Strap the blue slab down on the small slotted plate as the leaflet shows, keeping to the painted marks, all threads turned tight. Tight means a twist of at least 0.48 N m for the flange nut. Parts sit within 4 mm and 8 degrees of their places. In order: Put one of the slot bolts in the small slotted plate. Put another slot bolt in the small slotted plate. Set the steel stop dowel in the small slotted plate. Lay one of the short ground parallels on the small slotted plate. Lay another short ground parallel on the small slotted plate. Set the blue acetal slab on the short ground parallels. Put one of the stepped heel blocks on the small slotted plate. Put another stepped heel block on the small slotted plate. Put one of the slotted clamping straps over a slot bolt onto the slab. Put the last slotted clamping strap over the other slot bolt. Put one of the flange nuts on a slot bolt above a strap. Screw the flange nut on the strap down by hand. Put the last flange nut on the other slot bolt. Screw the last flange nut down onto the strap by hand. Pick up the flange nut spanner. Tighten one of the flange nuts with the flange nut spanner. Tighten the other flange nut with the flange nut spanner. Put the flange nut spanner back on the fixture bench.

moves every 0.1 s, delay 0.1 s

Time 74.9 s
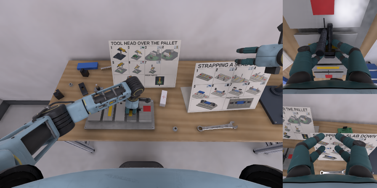C557 R594579345494564576600500507024t519480631i519520631m481520631r481480631e620567234 L481662332485599501495500400007t518511630i519487631m481477631r481522631e426596290 E500557

L499500499
Lr500494499
Lt501499499i500503500
Lt501505500i500497500m500496500r500499499
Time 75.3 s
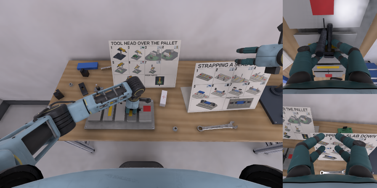C557 R594579345494564576600500507024t519480631i519520631m481520631r481480631e620567234 L481661332484599501495500400007t519511630i519487631m481477631r481518631e427596290 E500557

Lt500520500i500483500m500485500r500510500
Lt500521500i500479499m500483499r500513499
Lt500513500i500480499m500491499r500513499
Li500485499m500502500r500506500
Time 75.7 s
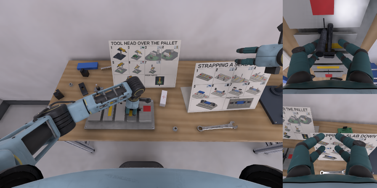C557 R594579345494564576600500507024t519480631i519520631m481520631r481480631e620567234 L481662332484599501495500400045t519530630i519469630m481462631r481529631e427596290 E500557

Li500497500m500507500r500501500
Lt499499501i500504501
Li500506501m500504500
hold
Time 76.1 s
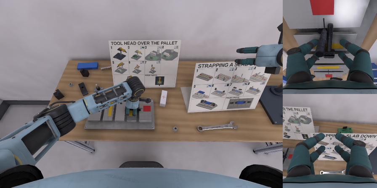C557 R594579345494564576600500507024t519480631i519520631m481520631r481480631e620567234 L481662332484599501495500400046t518530631i519468631m481469631r481530631e427596290 E500557

hold
hold
L498497500500500496500
L498494500500500493500
L498489499500500488500
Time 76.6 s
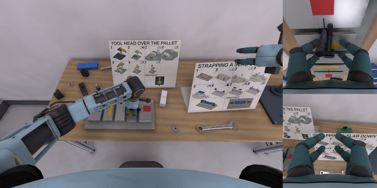C557 R594579345494564576600500507024t519480631i519520631m481520631r481480631e620567234 L481661332486599501495500400044t518530631i519470631m481470631r481530631e425596289 E500557

L497485499500500487500
L497481499500500489500
L497480499
L498484499
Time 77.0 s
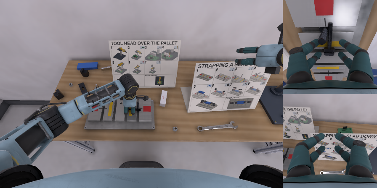C557 R594579345494564576600500507024t519480631i519520631m481520631r481480631e620567234 L481656332499600501495501400044t518530631i519470631m481470631r481530631e419596288 E500557

hold
hold
L499499500
hold
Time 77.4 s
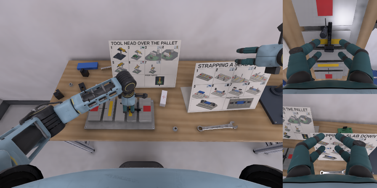C557 R594579345494564576600500507024t519480631i519520631m481520631r481480631e620567234 L481653332500600500495500400044t518530631i519470631m481470631r481530631e418596288 E500557

hold
Lt500502500i500498501m500498501r500502501
Lt500511502i500490503m500490503r500510503
Lt500523502i500477502m500477502r500523502
Lt501530500i500470500m500471500r500530500
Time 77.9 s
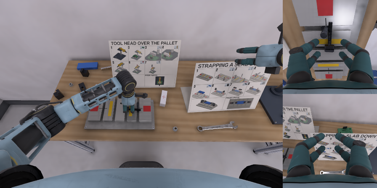C557 R594579345494564576600500507024t519480631i519520631m481520631r481480631e620567234 L481653332500600500495500400065t518541634i519460634m481460634r481540633e418596288 E500557

Li500474498m500474498r500526498
Lt500514497i500484497
Lm500492498
Lt500503499
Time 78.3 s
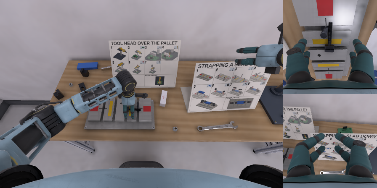C557 R594579345494564576600500507024t519480631i519520631m481520631r481480631e620567234 L481653332500600500495500400112t518565631i519435632m481435632r481565632e418596288 E500557

hold
Lt500488500i500512500m500511500r500489500
Lm500512500
Lt500489499i500511499m500511499r500490499
Lt500489499i500510499m500510499r500490499
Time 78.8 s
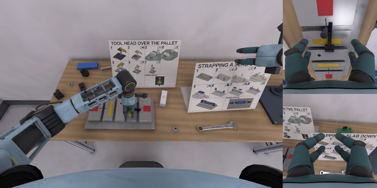C557 R594579345494564576600500507024t519480631i519520631m481520631r481480631e620567234 L481653332500600500495500400094t519555631i519444632m481444632r481556632e418596288 E500557

Lt500488495i500511498m500511499r500490499
Lt500487489i500512492m500512493r500489494
Lt500483483i500515486m500513487r500487488
Lt500487486i500516484m500516483r500483483
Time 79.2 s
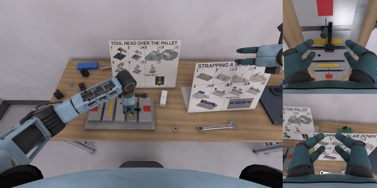C557 R594579345494564576600500507024t519480631i519520631m481520631r481480631e620567234 L481653332500600500495500400064t519539623i519458627m481457628r481543628e418596288 E500557

Lt500495494i500512487m500513486r500486485
Lt500497497i500505494m500505494r500495494
Lt500499500m500501499r500499498
Lt500495498i500505499m500505499r500496500
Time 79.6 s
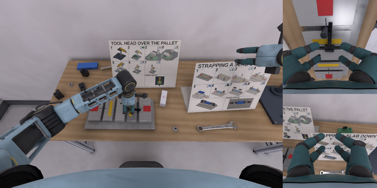C557 R594579345494564576600500507024t519480631i519520631m481520631r481480631e620567234 L481653332500600500495500400041t519528613i519471613m481470614r481530614e418596288 E500557

Lt500499499i500501499m500502498r500498498
Lt500497498i500506497m500506497r500494497
Lt500502500i500499499m500499499r500500498
hold
hold
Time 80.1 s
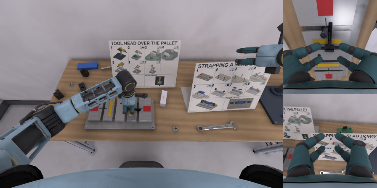C557 R594579345494564576600500507024t519480631i519520631m481520631r481480631e620567234 L481653332500600500495500400037t519527612i519474611m481473612r481527612e418596288 E500557

Lt500501501i500498501m500498501r500502501
Lt500501501
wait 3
L499507499500501501500
L498515500500501503500e506500503
L498524500500502504500
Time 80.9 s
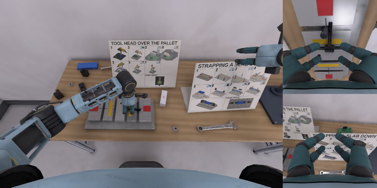C557 R594579345494564576600500507024t519480631i519520631m481520631r481480631e620567234 L481655332499600500494500400040t519528613i519472612m481472613r481528613e419596288 E500557

L499527500501502505500
L499526499
L499523499
L499518499
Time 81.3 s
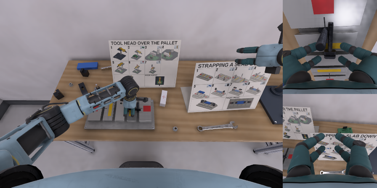C557 R594579345494564576600500507024t519480631i519520631m481520631r481480631e620567234 L481664333494600501493500400040t519528613i519472612m481472613r481528613e422597288 E500557

L499514499
hold
L499504499
hold
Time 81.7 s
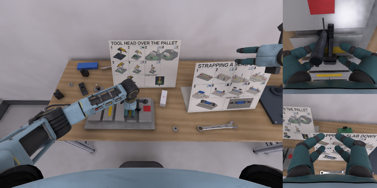C557 R594579345494564576600500507024t519480631i519520631m481520631r481480631e620567234 L481667333495600501492501400039t519528612i519472612m481472613r481528613e423598288 E500557

L499503499i500499501
Lt500501501
hold
Lt500497497i500503497m500502497r500498497
hold
L499503499t500497498m500503498r500498498
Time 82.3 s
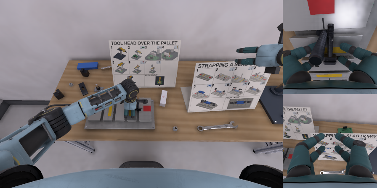C557 R594579345494564576600500507024t519480631i519520631m481520631r481480631e620567234 L481667333495600501492501400036t518526610i519474611m481473611r481527611e423598288 E500557

Lt500496499i500504499m500503498r500497498
Lt500495500i500505500m500504499r500496499
Lt500495500i500505500r500496499
Lt500495501i500505501m500505500r500495500
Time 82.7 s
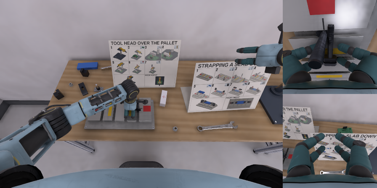C557 R594579345494564576600500507024t519480631i519520631m481520631r481480631e620567234 L481667333495600501492501400026t518521609i519478609m481477609r481524609e423598287 E500557

Lt500495501i500505501m500501500r500500499
Lt500495500i500505500
Lt500495500i500505500m500500499r500500499
Lt500495500i500505500
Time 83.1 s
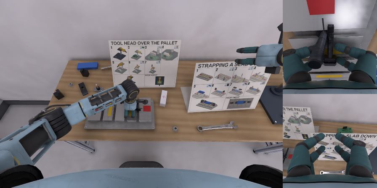C557 R594579345494564576600500507024t519480631i519520631m481520631r481480631e620567234 L481667333494600501492501400014t518515609i519484609m481477610r481524609e423598287 E500557

Lt500495500i500505500
Lt500501500i500505500
Lt500500499i500501500m500502499
Lt500498498i500502497m500505497r500496498
Lt500495498i500504497m500507497r500493497
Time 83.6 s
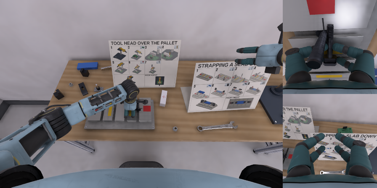C557 R594579345494564576600500507024t519480631i519520631m481520631r481480631e620567234 L481668333494600501492501400007t518512609i519488609m481478609r481523609e423598287 E500557

Lt500495498i500505497m500507497
Li500505497r500494497
Lt500497498
hold
L499500499
hold
L499501499
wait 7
L499499499
L499498499
L499495499
L499493498
